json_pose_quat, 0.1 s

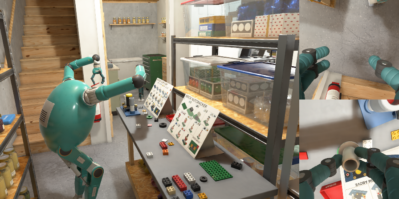R 481 -247 185, 0 0 -100, 68 73 0, 15, tips 0 -17 145, 12 16 146, -12 16 147. L 387 288 244, -1 0 -100, -98 20 1, 60, tips 0 39 145, 12 -38 147, -12 -38 147. Base. Camera -652 -1703 683, 62 74 -27, 76 -65 -3
{"right": {"position": [0.481, -0.247, 0.185], "rotation": [0.001, -0.366, -0.931, 0.000], "gripper": 0.015, "thumb": [0.000, -0.017, 0.145], "index": [0.012, 0.016, 0.146], "middle": [-0.012, 0.016, 0.147]}, "left": {"position": [0.387, 0.288, 0.244], "rotation": [0.004, 0.633, -0.774, -0.002], "gripper": 0.060, "thumb": [0.000, 0.039, 0.145], "index": [0.012, -0.038, 0.147], "middle": [-0.012, -0.038, 0.147]}, "base": [0.000, 0.000, 0.000]}

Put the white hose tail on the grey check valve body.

{"right": {"position": [0.474, -0.198, 0.203], "rotation": [0.004, -0.366, -0.931, -0.001], "gripper": 0.000, "thumb": [0.000, -0.006, 0.141], "index": [0.012, 0.007, 0.144], "middle": [-0.012, 0.007, 0.143]}}
